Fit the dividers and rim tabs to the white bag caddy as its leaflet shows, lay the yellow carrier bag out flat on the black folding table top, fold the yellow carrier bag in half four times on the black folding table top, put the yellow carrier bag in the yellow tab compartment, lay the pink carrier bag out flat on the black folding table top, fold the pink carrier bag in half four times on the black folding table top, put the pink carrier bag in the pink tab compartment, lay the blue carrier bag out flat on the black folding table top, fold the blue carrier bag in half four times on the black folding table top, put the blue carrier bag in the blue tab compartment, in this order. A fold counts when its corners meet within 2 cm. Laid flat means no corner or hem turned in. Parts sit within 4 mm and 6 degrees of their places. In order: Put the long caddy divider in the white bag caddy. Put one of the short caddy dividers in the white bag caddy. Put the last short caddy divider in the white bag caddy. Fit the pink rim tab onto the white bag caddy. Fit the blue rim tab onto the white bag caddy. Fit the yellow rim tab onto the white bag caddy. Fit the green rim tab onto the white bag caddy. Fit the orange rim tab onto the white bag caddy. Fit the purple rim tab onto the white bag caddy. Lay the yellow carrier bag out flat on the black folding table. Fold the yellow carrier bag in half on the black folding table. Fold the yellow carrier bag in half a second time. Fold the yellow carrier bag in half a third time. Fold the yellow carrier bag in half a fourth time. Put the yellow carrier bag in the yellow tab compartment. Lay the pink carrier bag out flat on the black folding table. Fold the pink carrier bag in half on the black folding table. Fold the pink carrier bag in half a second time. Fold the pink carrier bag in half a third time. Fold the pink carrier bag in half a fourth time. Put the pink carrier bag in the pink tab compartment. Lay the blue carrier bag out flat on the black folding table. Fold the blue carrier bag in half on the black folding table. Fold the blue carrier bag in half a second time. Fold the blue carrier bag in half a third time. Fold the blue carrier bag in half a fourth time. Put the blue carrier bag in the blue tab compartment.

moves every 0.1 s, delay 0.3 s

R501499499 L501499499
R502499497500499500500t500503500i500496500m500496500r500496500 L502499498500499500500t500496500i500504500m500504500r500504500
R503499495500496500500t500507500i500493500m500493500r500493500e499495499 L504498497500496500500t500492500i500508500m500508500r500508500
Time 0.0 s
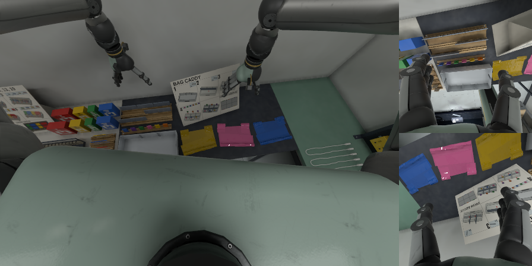C567 R544622357500600500400500507126t500425645i523574647m500574647r477574647e599526313 L418625372500600500600500494126t500576645i523426647m500426647r477426647e384530309 E505567

R505499493500493500500t500510500i500490500m500490500r500490500e500490497 L508497496500493500500t500490500i500510500m500510500r500510500
R506498490500490500500t500511500i500490500m500490500r500490500e503489495 L512497495500490500500t500489500i500510500m500510500r500510500
R509498487500487500500t500509499i500490499m500490499r500490499 L516497494500487500500t500491500i500510500m500510500r500510500
R511498485500484500500t500507499i500489499m500489499r500489499 L519497493500484500500t500492500i500511500m500511500r500511500
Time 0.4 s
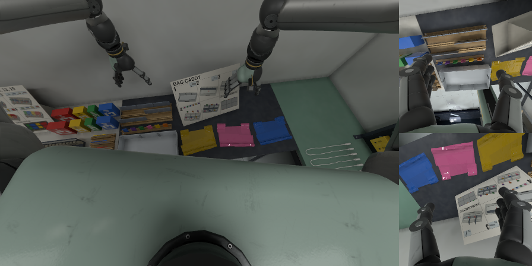C567 R545621356500600500400500502121t500429645i523568647m500568647r477568647e599525312 L419624371500600500600500498121t500570645i523432647m500432647r477432647e384530309 E505567

R511498485500482500500t500506500i500489500m500489500r500489500 L520496493500482500500t500494500i500511500m500511500r500511500e509494506
R511498484500482500500t500506500i500489500m500489500r500489500 L520496493500482500500t500494500i500511500m500511500r500511500e510491506
R511498484500482500500t500507500i500489500m500489500r500489500 L519496493500482501500t500494500i500511500m500511500r500511500
R511498484500482500500t500508500i500488500m500488500r500488500 L519496492500482500500t500493499i500511500m500511500r500511500
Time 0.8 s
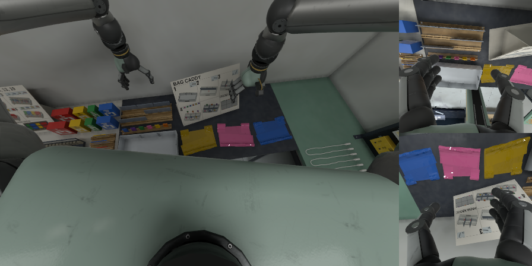C567 R549621351500600500402500481098t500440645i523555646m500555646r477555646e603521309 L426624369500600500598500519098t500560646i523444647m500444647r477444647e385530310 E505567

R510498484500483500500t500509500i500488500m500488500r500488500 L519496493500483500500t500492499i500511500m500511500r500511500e510494506
R510498484500483500500t500510500i500489500m500489500r500489500e512502491 L519497493500483500500t500491500i500512500m500512500r500512500e512491506
R511498485500483500500t500510500i500495500m500495500r500495500 L519496493500483500500t500490500i500512500m500512500r500512500
R511498484499482500500t500510500i500496500m500496500r500496500 L519496493500482500500t500490500i500512500m500512500r500512500
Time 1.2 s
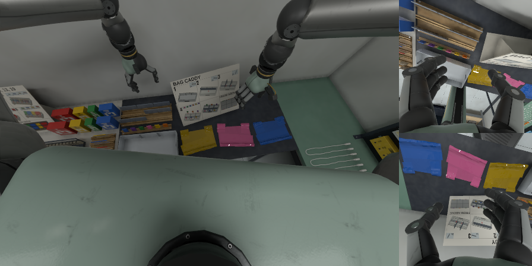C567 R553621344500600500411500455078t500446645i523542646m500542646r477542646e608519305 L434622367500600500589500545079t500553645i523457647m500457647r477457647e388528312 E505567

R510497484499482500500t500510500 L519496493500482500500t500490500i500512500m500512500r500512500e511498507
R510498484500483500500t500510500 L519497493500483500500t500490500i500506500m500506500r500506500e512493506
R510498485500483500500t500506499i500495499m500495499r500495499 L519497493500483500500t500489500i500506500m500506500r500506500e513493506
R510498485500483500500t500501500i500499500m500499500r500499500 L518496492500483500500t500488500i500504500m500504500r500504500
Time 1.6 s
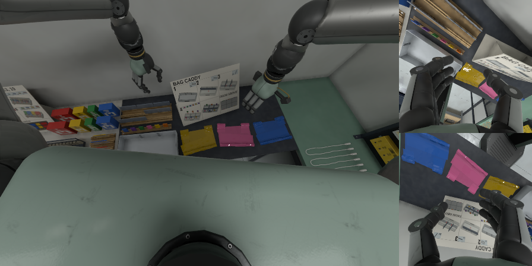C567 R558620338500600500426500433060t500457645i523534647m500534647r477534647e614519300 L442621364500600500574500567055t500543645i523471647m500471647r477471647e392526315 E505567

R510498484500483500500t500502499 L518496493500483500500t500488500
R510497484500483500500t500502500 L518497494500483500500t500498499
R510498485500483500500i500501500m500501500r500501500 L519497493500482500500t500492498i500505499m500505499r500505499e513498507
R510498485500482500500 L519497493500482500500t500497500i500501500m500501500r500501500e515492506
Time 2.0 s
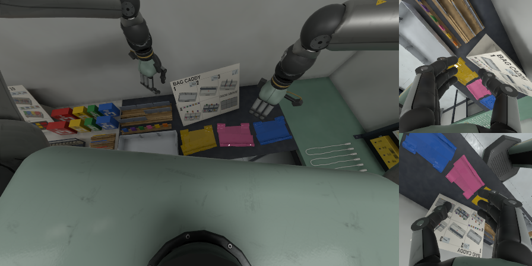C567 R562619332500600500446500416051t500463645i523531646m500531646r477531646e619518295 L451619362500600500554500584037t500532645i523478647m500478647r477478647e396523317 E505567

R510498485500483500500 L518496493500483500500t500495500e514493505
R510498485500484500500 L517496493500484500500t500499500i500499500m500499500r500499500e512498505
R508498486500486500500 L515497494500486500500t500493498i500503499m500503499r500503499e510501505
R505498490500489500500 L511498495500489500500t500498500i500499500m500499500r500499500e507501504
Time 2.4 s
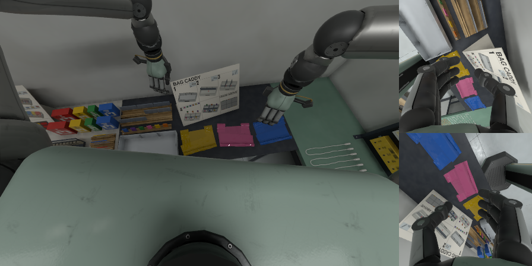C567 R567619326499600501471500404050t500465645i523533646m500533646r477533646e624519289 L459619360500600500529500596027t500526645i523481647m500481647r477481647e401522319 E505567

R503499493500492499500 L507499497500492500500
R501499495499495499500 L503499498500496500500
R500499497 L501499498500498499500
hold
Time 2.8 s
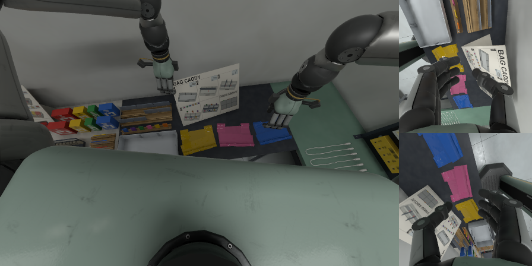C566 R570618321499600501490501401050t500465645i523533646m500533646r477533646e628519284 L465618358500600500510500600023t500522644i523481646m500481646r477481646e405521321 E505567

hold
R500499499
hold
L499499498
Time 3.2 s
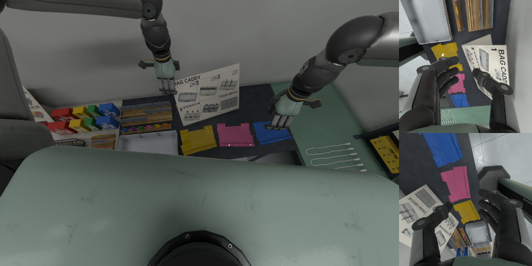C566 R571618320500600500493500400050t500465645i523533646m500533646r477533646e628519283 L466618357500600500507500600026t500523645i523480647m500480647r477480647e406521322 E505567

hold
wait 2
B500504506
B500513521
L497499499 B501524538
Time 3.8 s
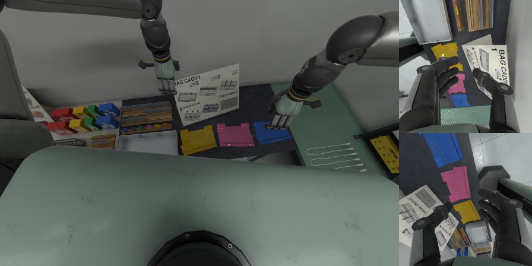C566 R571618320500600500493500400050t500465645i523533646m500533646r477533646e628519283 L466618357500600500507500600026t500523645i523480647m500480647r477480647e405521321 E505567

B501533551
B500537556
B500534553
B500526541
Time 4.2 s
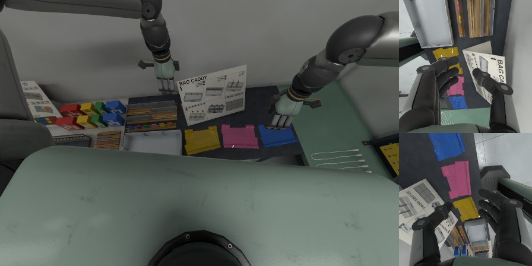C566 R570618321499600500493500400050t500465645i523533646m500533646r477533646e625519284 L464617358499600500507500600026t500523645i523480647m500480647r477480647e402521322 E505567

R508500495501500501500 B500515525
hold
hold
hold
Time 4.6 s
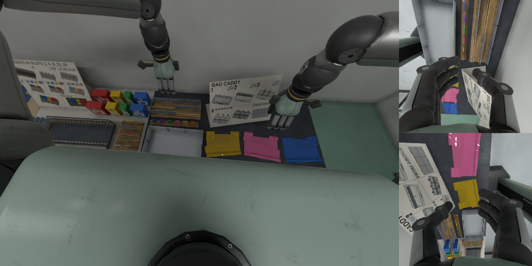C567 R572617320501600499493499400050t500465645i523533646m500533646r477533646e629519283 L466618357501600499507500600026t500523645i523480647m500480647r477480647e406521319 E505567

hold
hold
hold
hold
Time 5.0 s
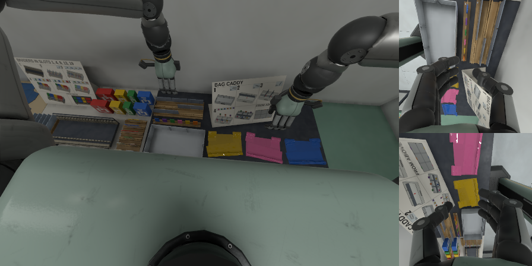C566 R571618320499600500493500400050t500465645i523533646m500533646r477533646e627520283 L466617357500600500507500600026t500523645i523480647m500480647r477480647e404521322 E505567

hold
hold
hold
R499501499 L499501499
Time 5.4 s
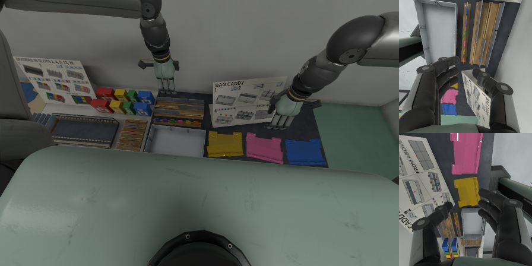C567 R571618320500600500493500400050t500465645i523533646m500533646r477533646e630519283 L466618357501600500507500600026t500523645i523480647m500480647r477480647e406521321 E505567

R498504499e499506502 L498505499e501506501
R498510499e499512502 L498511499e501513501
R499516499e499517501 L499516499e501518501
R500521499e499520502 L500520499e502521501
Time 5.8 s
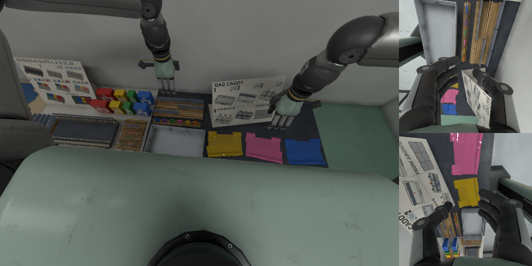C566 R571618320500600500493500400050t500465645i523533646m500533646r477533646e628520283 L466618357500600500507500600026t500523645i523480647m500480647r477480647e405521321 E505567

R500525499e499523503 L500525499e502524502
R500523499e499522503 L500524499e502523501
R499521499e499521502 L499522499e501522501
R499520498e499521502 L499520498e501522501
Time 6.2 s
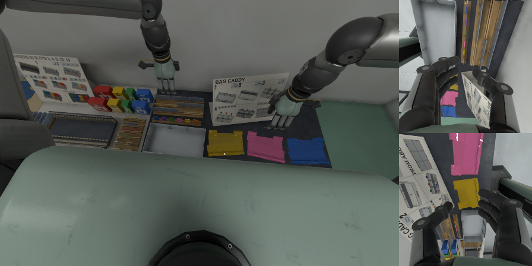C566 R571619320500600500493500400050t500465645i523533646m500533646r477533646e629520283 L466618357500600500507500600026t500523645i523480647m500480647r477480647e405522322 E505567

R499518498e499520501 L499518498e501520501
R500518499e499520501 L499519499e502520501
R500518499e499520501 L500518499e502520501
R500519499e499520501 L500518499e501521501
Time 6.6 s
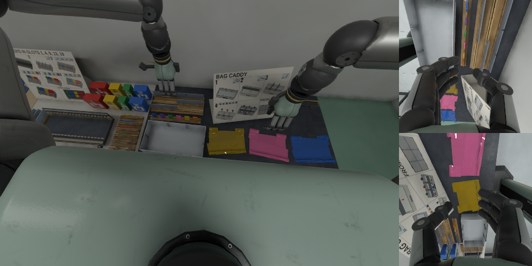C567 R571620320500600500493500400050t500465645i523533646m500533646r477533646e628520283 L466619357500600500507500600026t500523645i523480647m500480647r477480647e405522322 E505567

R499520499e499521502 L500519499e501521501
R499519499e499520502 L499519499e501520501
R499518499e499519502 L499519499e501520501
R499517499e499519501 L499519498e501520501
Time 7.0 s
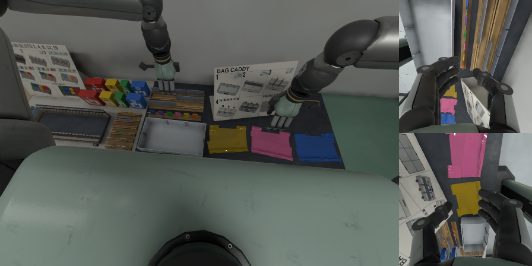C566 R571620320500600500493500400050t500465645i523533646m500533646r477533646e629520283 L466619357500600500507500600026t500523645i523480647m500480647r477480647e405522322 E505567

R500517499e499519501 L499518499e501520500
R500519499e499520501 L499519499e501521501
R499519499e499520502 L500519499e502520501
R499517499e499519501 L500517499e502519500
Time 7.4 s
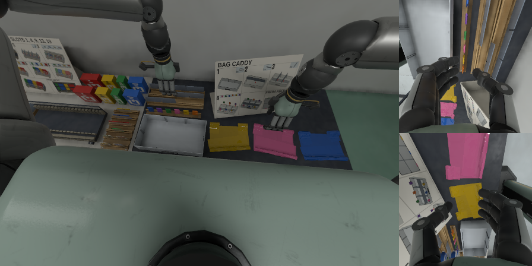C566 R571620320500600500493500400050t500465645i523533646m500533646r477533646e629520284 L466619357500600500507500600026t500523645i523480647m500480647r477480647e405522322 E505567

R500511499e499516499 L500511499e501515499
R500505498 Le501508500
L499500498
hold
